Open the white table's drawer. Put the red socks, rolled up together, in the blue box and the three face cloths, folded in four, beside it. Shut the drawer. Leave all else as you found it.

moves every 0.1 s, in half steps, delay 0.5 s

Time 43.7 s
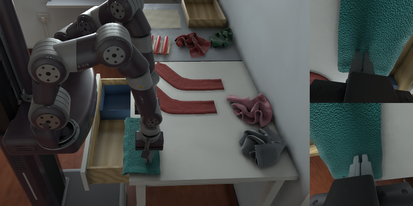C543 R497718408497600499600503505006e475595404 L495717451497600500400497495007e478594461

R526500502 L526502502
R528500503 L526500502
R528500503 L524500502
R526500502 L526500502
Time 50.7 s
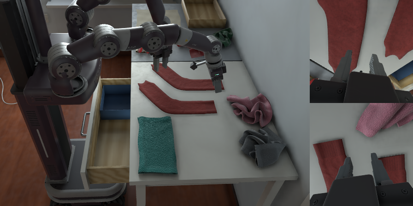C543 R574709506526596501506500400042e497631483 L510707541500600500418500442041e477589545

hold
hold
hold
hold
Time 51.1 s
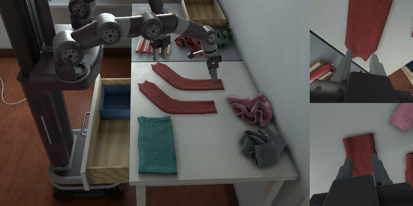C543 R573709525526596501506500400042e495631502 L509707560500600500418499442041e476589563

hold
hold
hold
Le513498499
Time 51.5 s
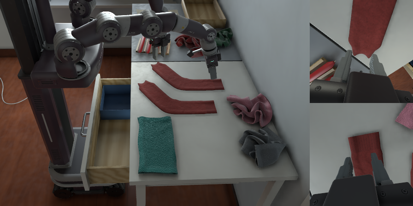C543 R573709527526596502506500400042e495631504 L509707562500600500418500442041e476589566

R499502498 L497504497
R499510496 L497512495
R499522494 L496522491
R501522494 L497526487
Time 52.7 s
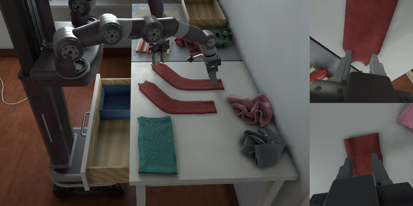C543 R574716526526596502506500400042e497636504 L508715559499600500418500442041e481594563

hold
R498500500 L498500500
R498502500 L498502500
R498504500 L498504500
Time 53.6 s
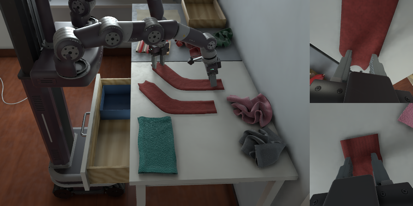C543 R574718525526597501505500400042e497639504 L508718558500600500418500442041e482596563

R498504500
R497506497 L498502501
L498504501
R498506500500500500495 L498504500500500500494
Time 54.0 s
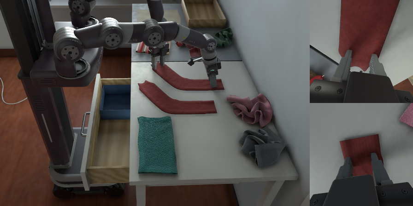C543 R574720525526597501505500400042e497640504 L508719558500600500418500442041e482597562

hold
R496506499500500500493 L498502500500500502493
hold
R496506499500500500494 L498504500500500500494
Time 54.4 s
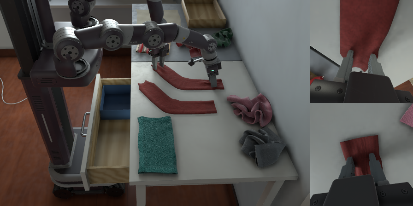C543 R575720525526597501505500400034e497642504 L508720558501600500418501442035e483597562

hold
R496506499500500502494 L498502500500500500494
hold
R496506499500500500496 L498504500500500500496
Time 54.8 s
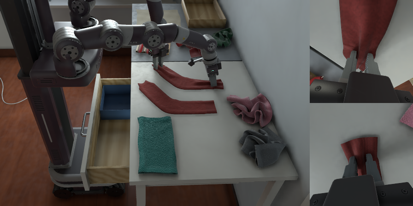C543 R575720525526596501505500400022e497642504 L508720558500600500418500442022e483597562

hold
hold
L498502500
hold
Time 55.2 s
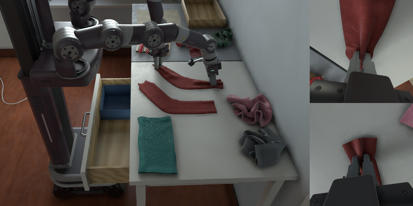C543 R575720525526597501505500400011e498643504 L508720558501600500418500442011e483597562

L498504500500500502495
hold
hold
L498502500
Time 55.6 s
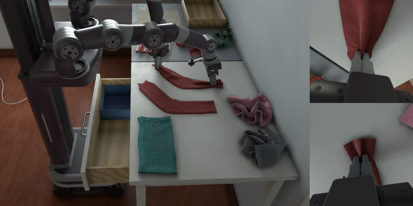C543 R575720525526596501505500400006e497643504 L508720558501600500418501442005e483597562

hold
hold
L498504500
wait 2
L498502500
hold
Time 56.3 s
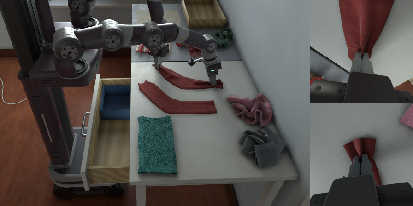C543 R575720525526596501505500400006e497643504 L508720558500600500418500442004e483598563

hold
L498504500
hold
hold
L498502500
hold
hold
L498504500
hold
hold
hold
L498502500
hold
hold
L498504500
hold
hold
hold
L498502500
hold
L498504500
hold
hold
hold
L498502500
hold
hold
L498504500
hold
hold
hold
L498502500
hold
L498504500
hold
hold
hold
L498502500
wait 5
R496496499 L498492500
R497484497 L498478500
R495466497 L497464497
R493452496502500500495 L496454493
R489444493 L494448490502498500500
R488446489 L497446489
R489444485 L494446484500500500500
R486442480 L491444479
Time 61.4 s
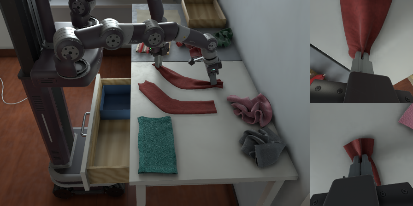C543 R575718525526597501505500400005e497641504 L508717558500600500418500442004e482596563

R484442473 L486446474
R481448469 L483450469
R482458465 L481458467
R482468465 L482468465
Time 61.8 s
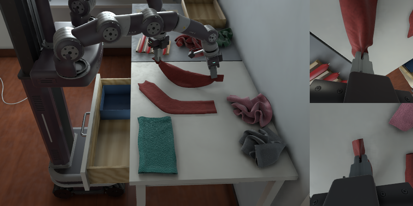C543 R573707523526597502505501400003e496629502 L508705556500600500419500441004e476588562

R482478463 L482478463
R483484461 L482486463
R479488458 L483488459
R480488456 L482488456
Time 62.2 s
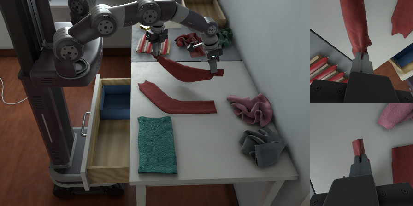C543 R570695517526597502505501400003e493615499 L505694550500600500419501442004e467580560

R480488454 L480490454
R481490452 L479492452
R479492450 L479492450
R478492447 L480492448
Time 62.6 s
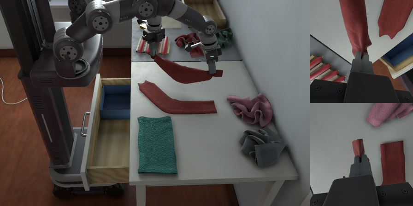C543 R567691509526597502505501400003e490607495 L501690542500600500419500442004e462577557

R476492445 L479494443
R477494443 L477494441
R479494443 L479496443
R480496448 L482498448
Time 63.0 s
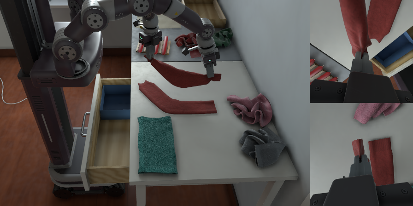C543 R562689497526597502505501400003e487600487 L496688530500600501419501442004e458576551

R484498457 L484498457
R487498468 L487498470
R493498486 L491498486
R497498497
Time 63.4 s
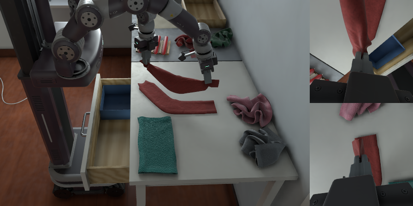C543 R558688486526597502505501400003e484596483 L493687518500600501419501442004e456577546

hold
hold
hold
hold
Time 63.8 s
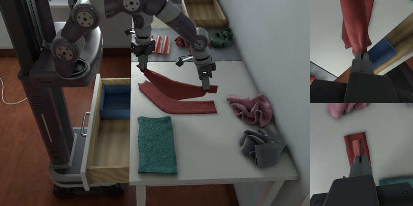C543 R555688477525597502505501400003e482594477 L490686509500600500419500442004e454578541

hold
R499496504 L499500504
hold
hold
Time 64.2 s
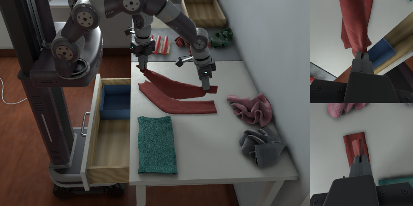C543 R555688477525597502505501400003e482594477 L490686510500600500419500442004e454578541

L498498501
R498498501
hold
hold
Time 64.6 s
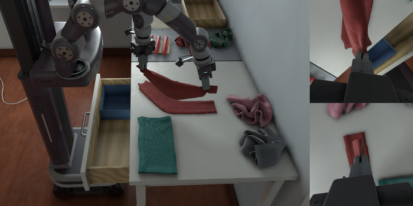C543 R556687477525597502505501400003e482594477 L490687510500600500419500442004e454578541

R492498492 L492498492
R487498478 L485498478
R481498467 L479498466
R478498462 L478498462
R476498461 L478500462
R480498464498500500500 L478502462
R483500469 L481502469
R486500474 L485502476
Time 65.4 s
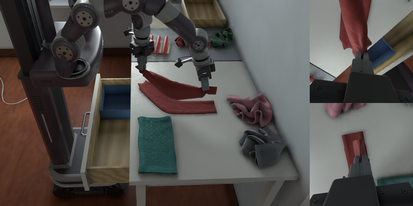C543 R554688474526597502505501400003e481593475 L488687506500600500419500442004e453579538

R488502483 L490504483
R490508489 L492510490
R495524495 L493524494
R498538500 L496536499
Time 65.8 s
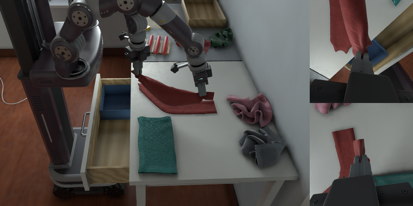C543 R550688466526597502505500400003e479591472 L484687499500600500419500442004e451580535

R501538506 L501536506
R504530515 L504532515
R510526525 L508528525
R513526530 L513526532
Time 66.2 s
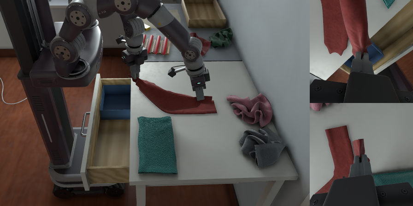C543 R548689462526597501505500400003e478591470 L482688494500600500419500442004e451582532

R513524532 L515526532
R513524530 L511526531
R512524528 L511526530
R510526527 L512524528
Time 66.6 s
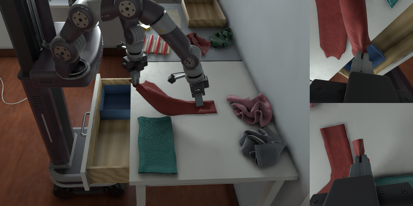C543 R548697463525597501505500400003e481596470 L482696495500600500419500442004e454585529

R512526528 L510524527
R511524530 L509526529
R512522528 L511526530
R512524528 L512524528
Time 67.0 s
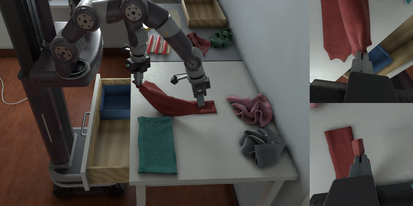C543 R552703469525597501505500400003e485601473 L485703502500600500419500442004e458588530

R512522528 L510522527
R508520525 L510520527
R507514520 L507514520
R504508515 L504508515
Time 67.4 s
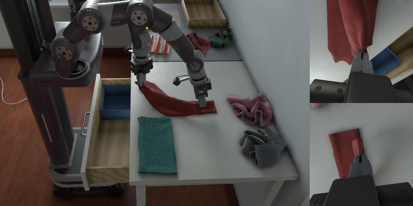C543 R554709475525597501505500400003e489606476 L488709507500600500419500442004e463591531

R502502509 L502504509
R499500504
hold
hold
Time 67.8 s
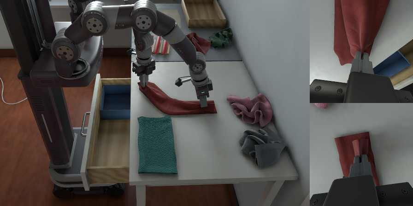C543 R557715481525597501505500400003e492612480 L491715514500600500419500442004e468595533

hold
R501498504 L499498504
R504496507 L500500508
R504496509 L502500511
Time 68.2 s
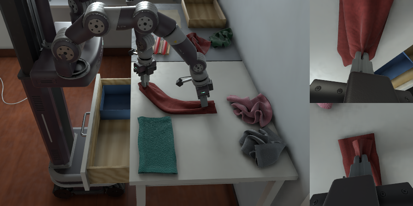C543 R558716482526597502505500400003e492613480 L492716515500600500419500442004e468595533

R504496509 L502500509
L501498506
R500498502
hold
hold
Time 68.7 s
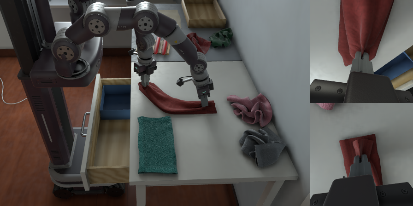C543 R559716483526597502505500400003e493613481 L492716516500600500419500442004e469595534

R498498501498500500512 L498498501500500500512
hold
hold
R500496500
R500496500500500500534 L500498500500500500534
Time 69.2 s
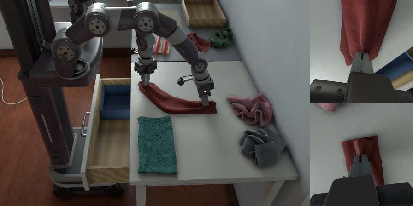C543 R560716484526597502505500400003e493614481 L493716517500600500419500442004e469595534

R498496501
R498494501 L498496501
R498488501500500498500 L498492501
R498480501 L498488501
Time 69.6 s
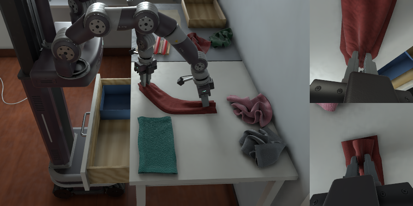C543 R559716484526597501505499400015e493614481 L492716517500600500419500442016e469595534

R498472501 L498482501
R498464501 L500476500
R498456501 L500470500
R498452501 L498468501
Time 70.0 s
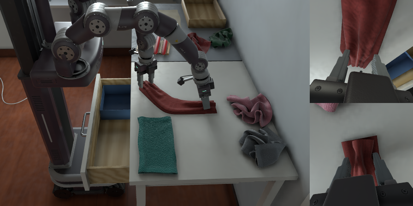C543 R560716484526597501505500400049e493613481 L493715517500600500419500442050e469595534

R498456501 L498472501
R498468501 L498480501
R498482501 L500488502
hold
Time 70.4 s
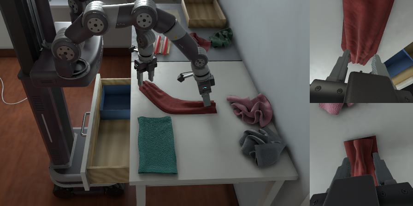C543 R560709484527596501505500400049e490608481 L493711517500600500419500442050e467591536

hold
hold
R502504500499500504494 L498502500500502498495
R504512499500500508479 L499506498500502498482
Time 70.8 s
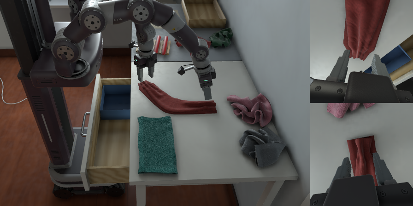C543 R559702484526596501505500400049e489604481 L492706517500600500419500442050e465589537

R509524496499500514500 L501514496500500500500
R511532497500500518486 L503520495500500500487
R507536498500500518500 L503522495
R502534499500500516500 L500522498
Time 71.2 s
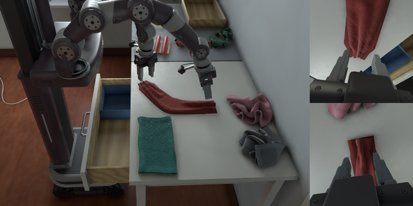C543 R560701484526597501505500400049e488604481 L493706517500600500419500442048e465588538

R500534500499500512500 L498524500
R498534501 L498526501
R498526501 L498522501
R498518501500500500497 L498514501498500500497
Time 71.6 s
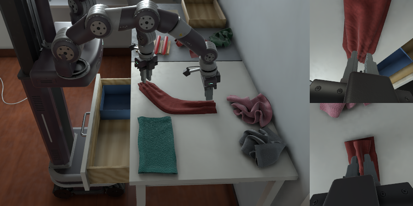C543 R562707483514599501505500400014e494612481 L493710515500600501418501442019e466591536

R498508501 L498506501
hold
hold
R498498501
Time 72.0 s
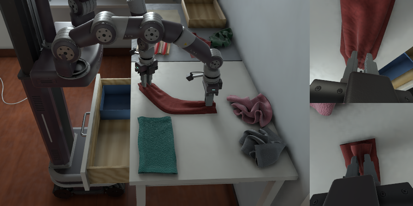C543 R562715483507600500505500400014e498623481 L494715515500600501418501442019e468595534

hold
hold
L500500502
R498498501
R498500501
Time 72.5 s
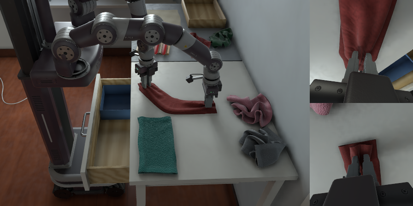C543 R562717483507600500505500400011e498625481 L493717515500600500418500442016e469597533

hold
L498500501
hold
R499500504500500500509 L498500501500500500506
R499500506
R498500508500500500512 L498500501500500500507
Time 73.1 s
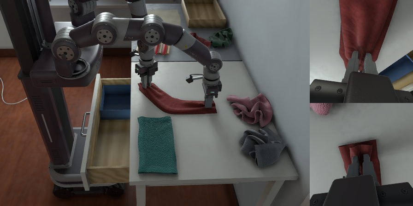C543 R562718483507600500505500400011e498625481 L494717515500600500418500442016e470597533

R498498510
R496498509500500500508 L500500500500500500506
R496498507
R498500508500500500508 L498500501500500500506
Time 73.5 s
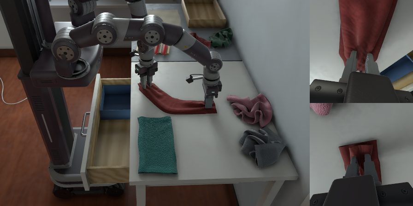C543 R562718483506600500505500400020e498625481 L493717515500600500418500442022e470597533

R498500508
R498500508500500498508 L498500501500500500506
R498498508
R498498510500500500508 L498498501500500500506
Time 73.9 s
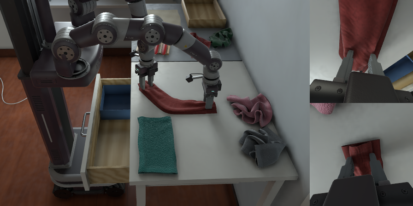C543 R562718485506600500505500400036e498625482 L494718515500600500418500442034e470597533

R498498510 L500500502
R496500507
R497500503
hold
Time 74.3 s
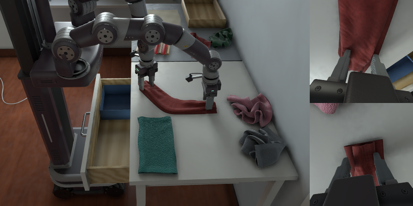C543 R562718486507600501505500400052e498625482 L493718515500600500418500442046e470598533

hold
R498482501498500500497 L498490501
R498468501498498500495 L498480501
R498468501500492500500 L498468501
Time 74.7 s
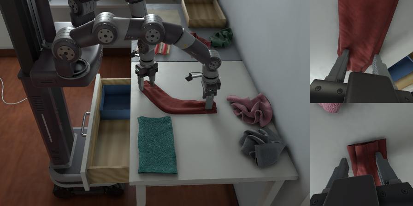C543 R562719488507600501505500400060e498626483 L494718515500600500418500442052e470598533

R498480501500484500500 L498464500
R498490500498474500500 L498468500499500498500
R500494500498468500496 L500474500497502497496
R500494500498466501500 L502482500493506496500
R499494498498466501500 L506488501489508493494
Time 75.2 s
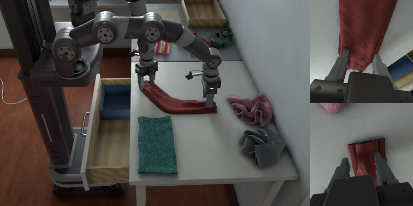C543 R562716488507600500506500400055e498623484 L494716515500600500418500442052e469596534

R500496498498466500500 L510488502490510491500
R500496498498466500497 L512488503489510493497
R500496498498466500500 L516488504487508493500
R501496496498466500500 L521490507488508491497
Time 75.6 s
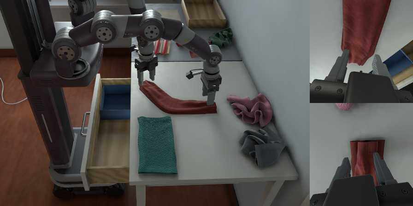C543 R562713487507600500524499403051e497622483 L494709515501600499418500443051e466591536

R499498496498466500500 L525490508490510491500
R499498496498466500496 L529490509490510491497
R499496496498466501500 L533492510488510491500
R501496496498466501500 L535492510488510491497
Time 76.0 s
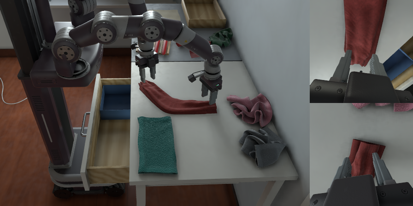C543 R563712487506600500548498412048e498622483 L496707515506599491414500449042e466588539

R500498498498466500500 L536492511487510493500
R499498498498466500497 L540492514487510493497
R499496498498466500500 L542492514488510491500
R499498498498466500500 L546492515490508491497
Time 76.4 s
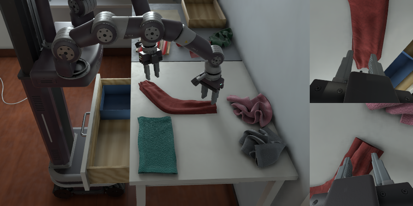C543 R563712486506600501569497428044e498623482 L502705516511598482411502455036e467588544

R499498498498466500500 L550494516490508491500
R500498498498466500497 L552494517488510491497
R500502500498466501500 L555494520488510491500
R498506501498466501500 L555494520490508491497
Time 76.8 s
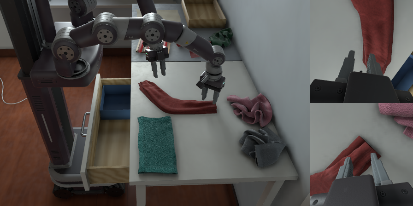C543 R564712485505600500586496449041e498624482 L510704519515595471408503461030e470589550

R498514501498468500500 L555496520490508491500
R498520500499472498500 L552496517489508493500
R496518501500478500500 L542496514491506494500
R498514501500484500500 L532496512493504494500
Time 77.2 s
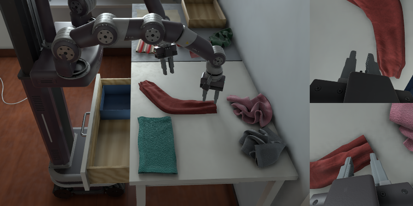C543 R564712484505600500596495473038e499624482 L521703522518591462406505467024e473593556

L515496506
R498500500500498500500 L504496501
hold
hold
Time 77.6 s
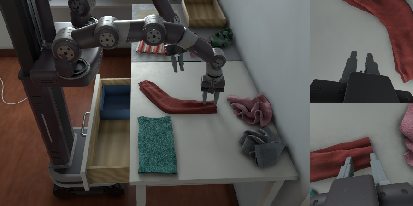C543 R564715484504600500600496497038e500626482 L534702526520586454404508473021e479598562

L498500501
hold
R502502499499498498500
R507506496499498496500
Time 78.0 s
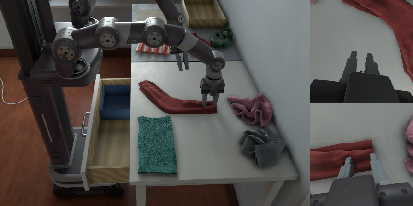C543 R564718484504600500600496505038e500627482 L538702528521585451404510475021e481601564

R505506497
hold
hold
hold
hold
